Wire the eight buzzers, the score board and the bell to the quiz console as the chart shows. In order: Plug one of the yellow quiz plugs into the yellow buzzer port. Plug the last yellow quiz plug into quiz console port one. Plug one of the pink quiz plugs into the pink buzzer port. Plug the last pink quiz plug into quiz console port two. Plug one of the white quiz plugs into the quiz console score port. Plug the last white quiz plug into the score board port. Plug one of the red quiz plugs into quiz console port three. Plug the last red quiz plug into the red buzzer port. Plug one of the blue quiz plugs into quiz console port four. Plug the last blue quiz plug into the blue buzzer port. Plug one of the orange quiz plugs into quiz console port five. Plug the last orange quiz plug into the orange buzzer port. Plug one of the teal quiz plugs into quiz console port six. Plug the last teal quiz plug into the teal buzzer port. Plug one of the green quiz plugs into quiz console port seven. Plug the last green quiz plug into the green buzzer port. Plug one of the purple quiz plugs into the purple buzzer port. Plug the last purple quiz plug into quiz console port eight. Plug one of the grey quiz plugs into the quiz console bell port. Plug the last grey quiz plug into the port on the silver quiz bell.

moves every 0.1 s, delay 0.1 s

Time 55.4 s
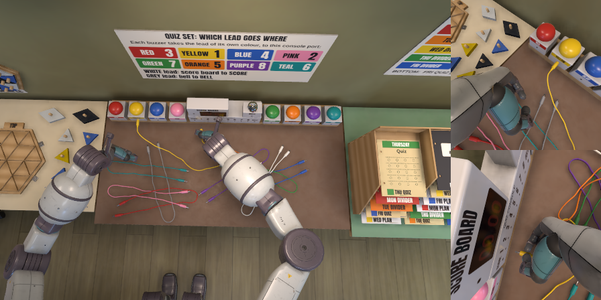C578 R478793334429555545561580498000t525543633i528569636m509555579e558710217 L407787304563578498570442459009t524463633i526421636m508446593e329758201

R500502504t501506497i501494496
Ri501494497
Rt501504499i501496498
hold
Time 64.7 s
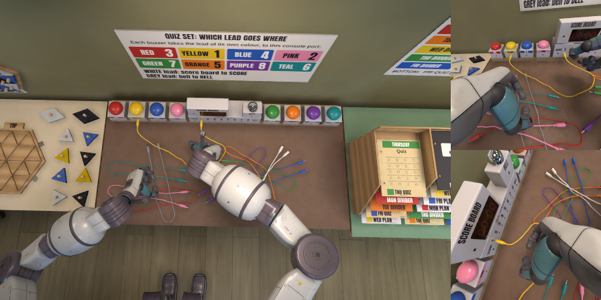C578 R476778315443568546577563503010t524537633i526580636m509554592e566699214 L437783269542591499525487404009t524463633i526421636m508446593e320760192

L520518476510515499500e490505484
L519520476509514498500e491506483
L516519480506510498500
L512517485503506498500
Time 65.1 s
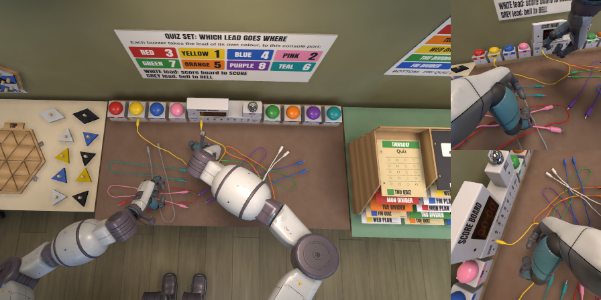C578 R476778315443568546577563503010t524537633i526580636m509554592e566699214 L444790261543590502507499400009t524463633i526421636m508446593e318763186

L507510493
hold
L500500500
hold
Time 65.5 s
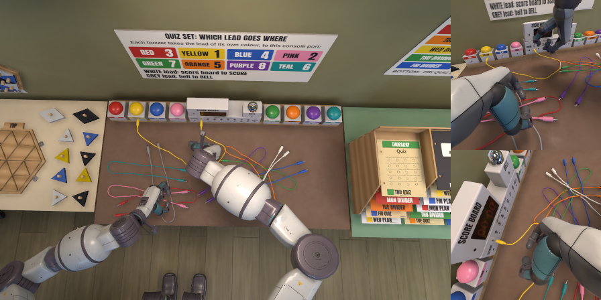C578 R476778315443568546577563503010t524537633i526580636m509554592e566699214 L446793258544590502504500400009t524463633i526421636m508446593e318764184

hold
L508504503
L516509506
L524514508
L526516509500499501500e526511509
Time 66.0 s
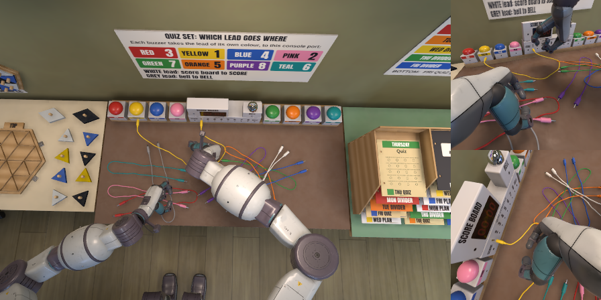C578 R476778315443568546577563503010t524537633i526580636m509554592e566699214 L450796260544590502504500400009t524463633i526421636m508446593e324767186

L525517508e525511508
L520516507e520509505
L512517503e512508499
L504514500e504505496
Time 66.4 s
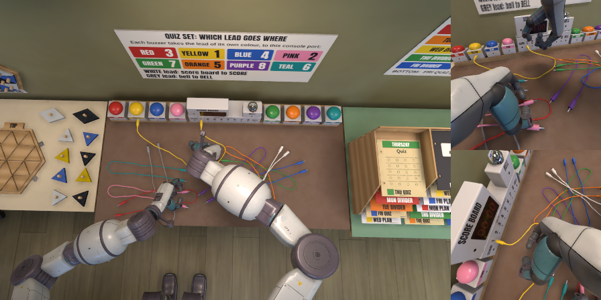C578 R476779315443568546577563502010t524537633i526580636m509554592e566699214 L459803263543590502505499400009t524463633i526421636m508446593e332771188

L500511496
L500508493
L500507492
L501508492t499501500
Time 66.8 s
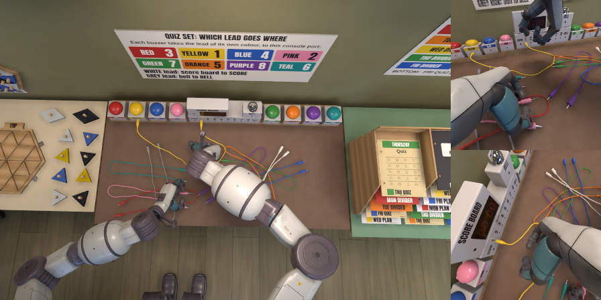C578 R476778315443568546577563503010t524537633i526580636m509554592e565699214 L460806261543590502505500400008t525462633i526421636m508446593e332772186

L501510499t499502501
L501510505t498503502
L500510506t498504502
hold
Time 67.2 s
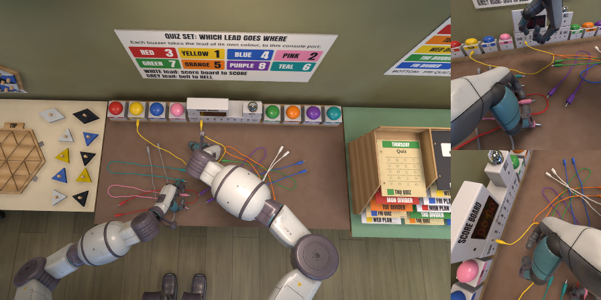C578 R476778315443568546577563503010t524537633i526580636m509554592e565699214 L460806262544590501505498400008t526462633i526421636m508446593e332772187

Lt497503501
Lt496502501
hold
Lt495502502
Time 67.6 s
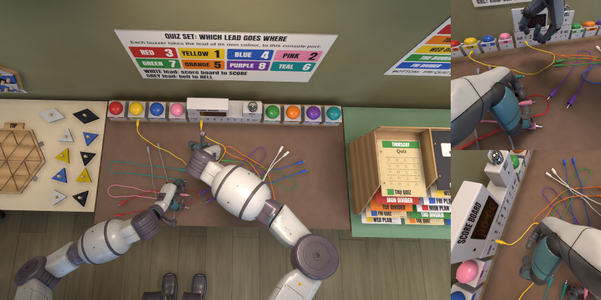C578 R476778315443568546577563503010t524537633i526580636m509554592e566699214 L460806262543590500505498400010t526464633i526421636m508446593e332772187

hold
Lt494502501
hold
hold
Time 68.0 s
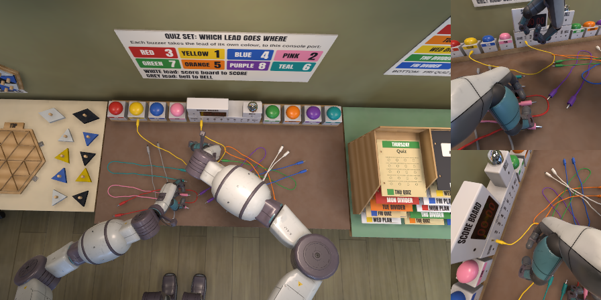C578 R476778315443568546577563503010t524537633i526580636m509554592e566699214 L460806262543590500505498400010t526464633i526421636m508446593e332772187

Lt494501501
hold
Lt494501501
hold
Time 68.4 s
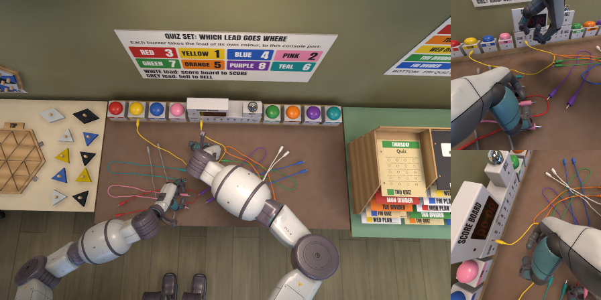C578 R476778315443568546577563503010t524537633i526580636m509554592e566699214 L460806262543590500505498400010t525464634i526421636m508446593e333772187

hold
Lt494501500
hold
Lt493501500
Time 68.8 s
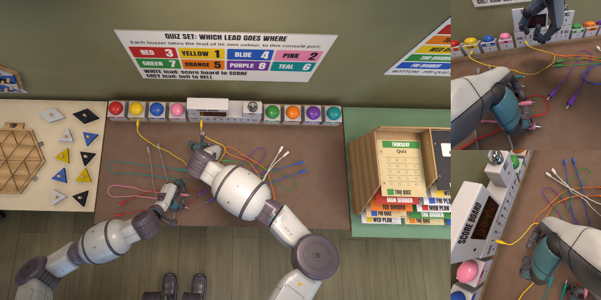C578 R476778315443568546577563503010t524537633i526580636m509554592e566699214 L460806262543590500505498400010t525464633i526421636m508446593e333772187

L499509499t497498500i500503500
L499506499t499495500i500505500
L499504499i500505500
Lt499496500i501506500
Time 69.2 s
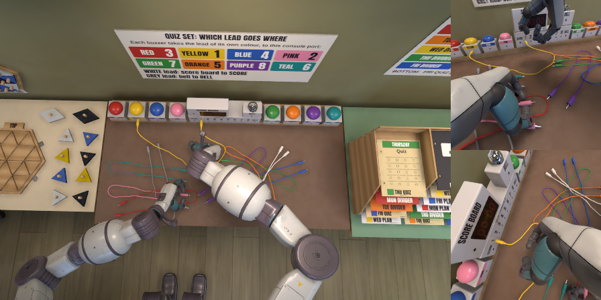C578 R476778315443568546577563503010t524537633i526580636m509554592e566699214 L460806262543590500505498400004t526460633i526425636m508446593e333772187

Lt499497500i501506500
Lt499497500i501506500
R500501500 Lt498497500i500506500
Lt498496500i500505500
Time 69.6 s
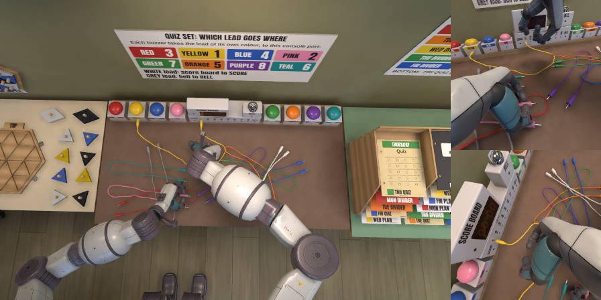C578 R476778315443568546577563503010t524537633i526580636m509554592e566699214 L460806262543590501505499400000t526458633i527431636m508446593e333772187

Lt498498499i501503498
Lt498495497i501505496m500500497
Lt499492495i502509494m500501496
Lt499491495
